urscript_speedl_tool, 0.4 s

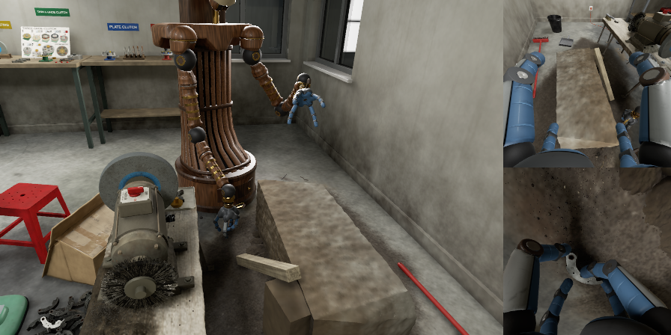R -111 1216 1593, 0 100 0, -20 0 -98, 87, tips 0 -54 178, -5 0 166, 0 54 178, -57 0 179. L 315 499 1720, -4 50 -87, -66 -66 -35, 195, tips 0 110 179, 110 0 179, 0 -110 179, -110 0 179. Base. Camera 1257, 1 44 90, 100 -3 0

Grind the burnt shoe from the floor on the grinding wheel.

speedl(in_tool([-0.001, 0.000, 0.050, 0.00, 0.00, 0.00]), a=5) # right
rq_move(160) # right
set_thumb([0.000, 0.000, 0.000]) # right
set_index([0.000, 0.000, 0.000]) # right
set_middle([0.000, 0.000, 0.000]) # right
set_ring([0.000, 0.000, 0.000]) # right
speedl(in_tool([0.000, 0.000, 0.000, 0.00, 0.00, 0.00]), a=5) # left
rq_move(0) # left
set_thumb([0.000, 0.000, 0.000]) # left
set_index([0.000, 0.000, 0.000]) # left
set_middle([0.000, 0.000, 0.000]) # left
set_ring([0.000, 0.000, 0.000]) # left
set_base([0.000, 0.000, 0.000])
